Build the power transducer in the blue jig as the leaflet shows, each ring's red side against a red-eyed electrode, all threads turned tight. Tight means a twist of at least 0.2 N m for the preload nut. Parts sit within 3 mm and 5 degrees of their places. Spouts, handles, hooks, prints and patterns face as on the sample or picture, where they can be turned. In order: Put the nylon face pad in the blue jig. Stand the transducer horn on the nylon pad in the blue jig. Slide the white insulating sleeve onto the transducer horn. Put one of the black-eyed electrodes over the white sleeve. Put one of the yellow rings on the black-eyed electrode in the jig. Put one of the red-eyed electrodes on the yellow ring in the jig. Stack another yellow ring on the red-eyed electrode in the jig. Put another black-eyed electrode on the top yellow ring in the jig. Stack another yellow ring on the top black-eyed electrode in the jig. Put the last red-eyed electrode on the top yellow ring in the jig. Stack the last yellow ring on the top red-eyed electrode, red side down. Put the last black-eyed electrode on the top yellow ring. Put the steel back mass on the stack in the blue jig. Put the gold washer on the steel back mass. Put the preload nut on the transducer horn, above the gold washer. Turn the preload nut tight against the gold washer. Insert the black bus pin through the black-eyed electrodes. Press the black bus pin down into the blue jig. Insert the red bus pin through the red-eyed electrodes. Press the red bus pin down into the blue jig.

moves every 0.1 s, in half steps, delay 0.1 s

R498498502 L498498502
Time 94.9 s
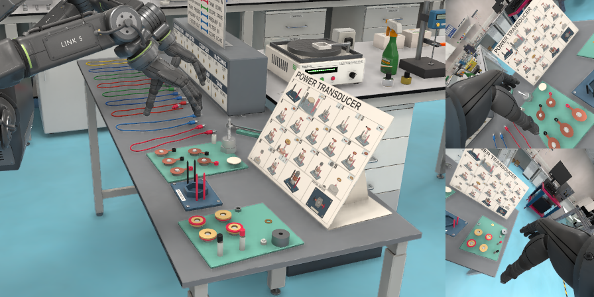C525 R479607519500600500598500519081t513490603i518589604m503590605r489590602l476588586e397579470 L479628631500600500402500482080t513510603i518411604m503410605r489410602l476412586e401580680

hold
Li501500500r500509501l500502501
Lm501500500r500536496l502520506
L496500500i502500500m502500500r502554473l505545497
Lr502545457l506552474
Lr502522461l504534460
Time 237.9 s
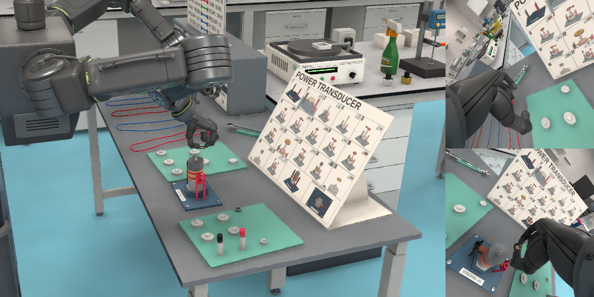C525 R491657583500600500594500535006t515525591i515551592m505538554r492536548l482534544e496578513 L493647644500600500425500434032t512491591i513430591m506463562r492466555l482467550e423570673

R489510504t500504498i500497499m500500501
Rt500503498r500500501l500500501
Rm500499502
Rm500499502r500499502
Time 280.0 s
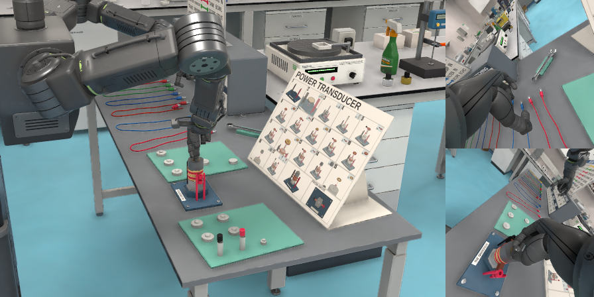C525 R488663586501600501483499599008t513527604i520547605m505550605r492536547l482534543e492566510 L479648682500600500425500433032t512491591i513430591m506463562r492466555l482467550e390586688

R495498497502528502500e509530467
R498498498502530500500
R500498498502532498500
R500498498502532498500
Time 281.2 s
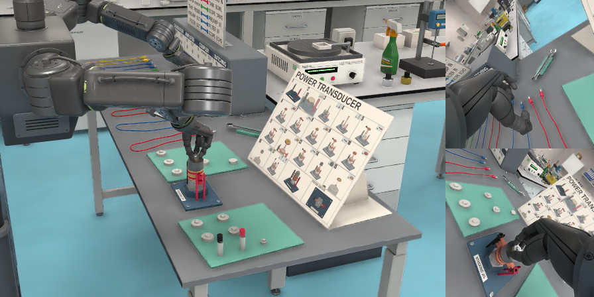C525 R488663586500600501572500569008t513528604i520547605m505550605r492536547l482534543e497591503 L479648682500600500425500433032t512491591i513430591m506463562r492466555l482467550e390587688

R500498498499646496500e457374705
R501498496497648495500e436380697
R501496494497648495500e428410667
R501496494497650495500e430442637
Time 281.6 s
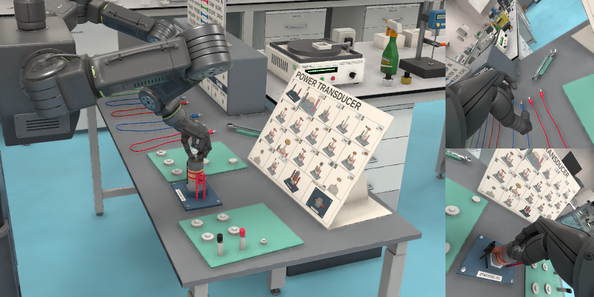C525 R488663586500600501600500500008t513528604i520547605m505550605r492536547l482534543e493576531 L479648682500600500425500433032t512491591i513430591m506463562r492466555l482467550e390586688

R501496494496648497500e437466610
R499498496498632498500e449482583
R498498498500608498500e464494558
R498498500500572500500
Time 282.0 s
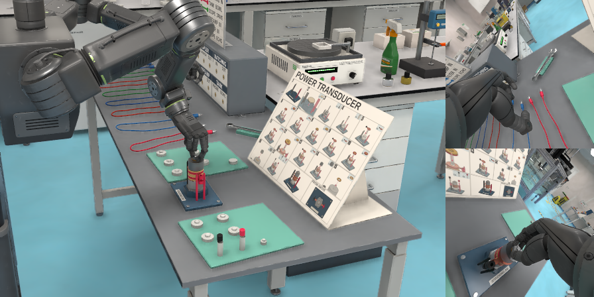C525 R488663586501600498565498424008t513528604i520547605m505550605r492536547l482534543e482568551 L479648682500600500425500433032t512491591i513430591m506463562r492466555l482467550e390586688

R498496498500540500500e488500520
R498498498500518500500
hold
hold
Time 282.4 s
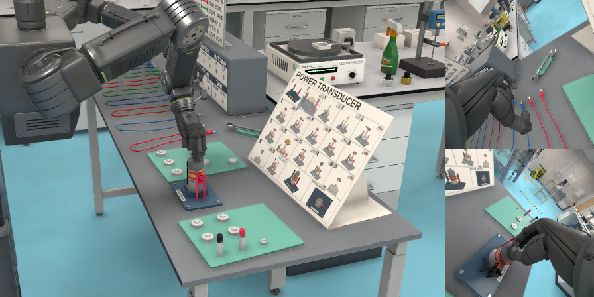C525 R488663586501600498545498411008t513528604i520547605m505550605r492536547l482534543e481568554 L479647682500600500425500433032t512491591i513430591m506463562r492466555l482467550e390586688

hold
R499496496500494500500t500512496m500493497l500501500
R499496496500484500500t500506498i499498499m500497499
R497496495500466500500t500499500i500501500m500501500l500499500e509502487
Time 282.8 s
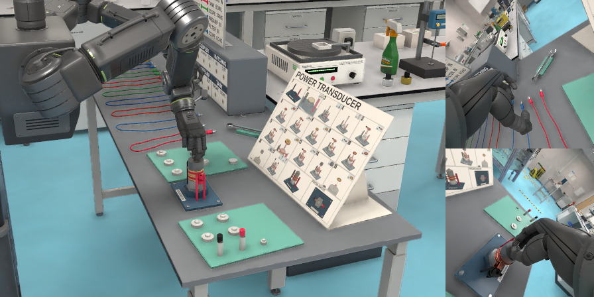C525 R488663586501600498547498412009t513527604i520547605m505550605r492536547l482535543e481568554 L479648682500600500425500433032t512491591i513430591m506463562r492466555l482467550e390586688

R496496497500442500500i500501500l500499500e517504475
R496498497500408500500t500499500i500502500m500502500e529508455
R498498498500378500500t499498500i500502500m500502500
R498498498500358500500t499496500i500504500m500504500e527486436
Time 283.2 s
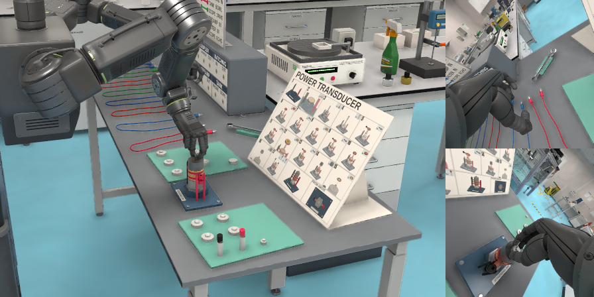C525 R488663586501600498578498437013t514525604i520550605m505552605r492536547l481534543e484568549 L479648682500600500425500433032t512491591i513430591m506463562r492466555l482467550e390586688

R496498497500348500500t498493500i500508500m500506500r500500503l501499502e530484420
R493500496500344500500t498493500i500508500r500499503l501499504e547508387
R493500496502344500500t499496500r500498506e552522362
R493500496502344500500t500501500r500499504e554546331
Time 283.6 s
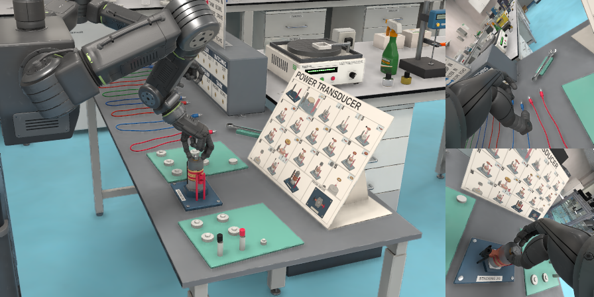C525 R488662586502600499600498503026t512518605i520557605m505558605r492535549l482533545e487566539 L479647682500600500425500433032t512491591i513430591m506463562r492466555l482467550e390586688

R493498496502342500500t500502500r500500503l500500501e543562315
R495500495502342500500r500500503l500500501e527570316
R497498493502346498500r500500502l500500501e511556345
R499498494505366497500l500500501e498526398
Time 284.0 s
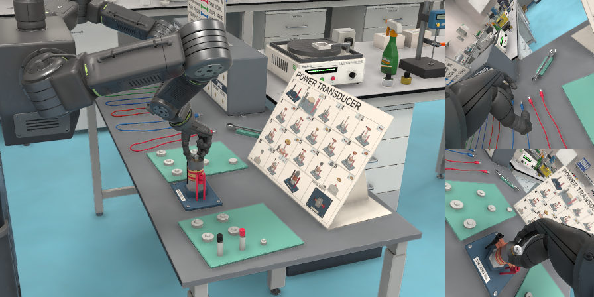C525 R487663586500600499565501576026t513520605i520558605m505558605r492534554l482533547e495574514 L479648682500600500425500434032t512491591i513430591m506463562r492466555l482467550e390586688

R501496496506388499500r500500501l500500501e493492456
R500496498506406501500l500500501e487454512
R498496500504418501500l500500501e479414565
R502494502504442499500m500501500l500500501e477418573
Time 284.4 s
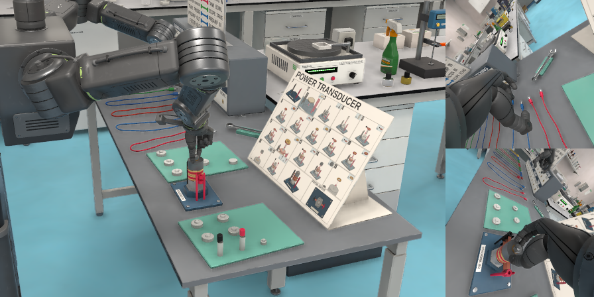C525 R487663585499600500509500600026t513520605i520559605m505558605r492534555l482533549e494575502 L479647682500600500425500433032t512491591i513430591m506463562r492466555l482467550e390586688

R506494501
R508494502505488497500l501500501
hold
hold
